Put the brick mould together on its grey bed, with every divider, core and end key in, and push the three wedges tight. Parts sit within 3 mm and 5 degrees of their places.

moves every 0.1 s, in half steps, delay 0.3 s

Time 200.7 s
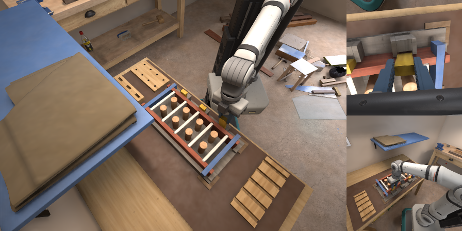C561 R552641328511599489568485428029e596563409

R501508494509500511500
R502510496
R501514497503500505500
R500514500
R502512499502498503500
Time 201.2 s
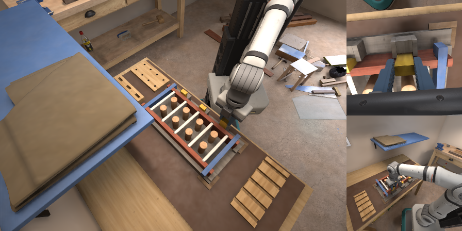C561 R554643327502600498568497427029e595563408

R500512500
R500512500
R499512498
R499512498
R499512498
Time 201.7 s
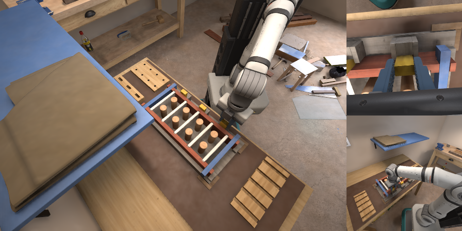C561 R554646327500600501569501428029e595563407

R499512498
R499512498
R499516498500500500500
R499516498
hold
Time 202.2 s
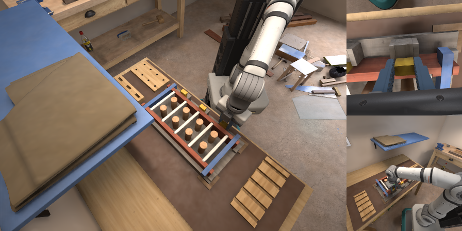C561 R554648326500600501569501428029e594563406

hold
R499500498500500500500
hold
hold
hold
hold
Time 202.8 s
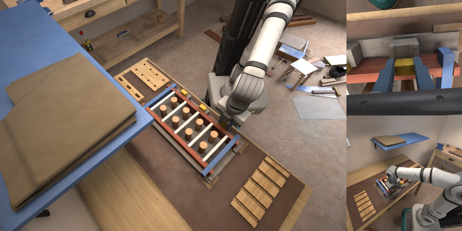C561 R554649326500600501569501427029e594563405

R500500500
hold
hold
hold
R500500500500500500513
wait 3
R500494500
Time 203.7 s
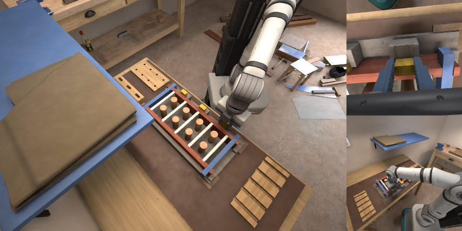C561 R554649326500600501568501427031e594563405

R500480500
R501458502
R503434505
R513420513
R530420529
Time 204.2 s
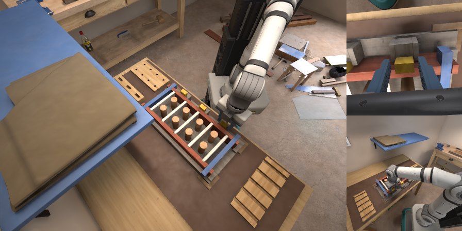C561 R554647326500600501568501427042e594563406

R543430542
R546446544
R542462540
R533476531
R521484522
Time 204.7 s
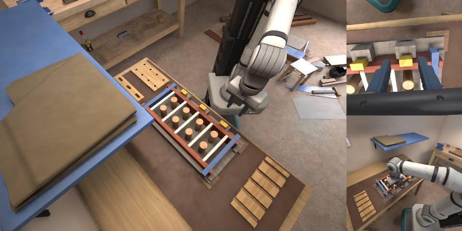C561 R559630331500600500569501427042e599563415

R511492510
hold
hold
hold
hold
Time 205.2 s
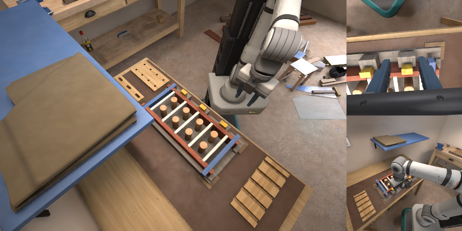C561 R566623338500600501569501427042e602565424

hold
hold
hold
hold
hold
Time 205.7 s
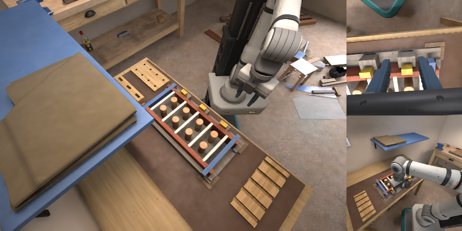C561 R566623338500600501568501427042e602565424

hold
hold
hold
hold
hold
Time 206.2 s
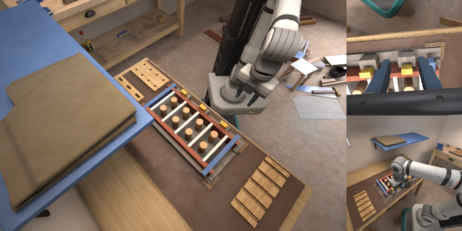C561 R566623338500600501568501427042e602565424

done
